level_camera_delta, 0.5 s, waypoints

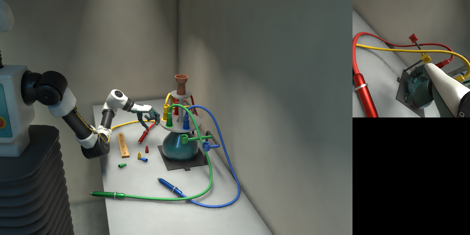R -117 813 1566, 39 91 -15, 90 -35 26, 36, tips 15 21 124, 24 72 125, 6 72 125, -10 40 66, -22 39 60. Base. Camera 922, 0 44 90, 100 -1 0

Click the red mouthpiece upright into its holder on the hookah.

R462538542537537530501t500500500i500500500m500501500r500500500l501500499 B500500500
